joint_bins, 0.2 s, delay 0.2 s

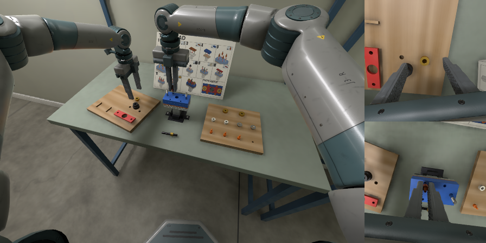R joints 102 3 -99 68 -76 86 -102, 672 63 1004, 0 0 -100, -24 -97 0, 11. L joints 105 29 -122 70 -68 72 -69, 740 269 924, 0 0 -100, 97 -23 0, 76. Torso joints 679. Base. Head 2 49. Camera 135 4 1401, 65 2 -76, 3 -100 0

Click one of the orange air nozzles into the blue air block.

127 128 128 127 128 128 128 0 128 128 128 128 128 128 128 151 128 128 128 128 128 128
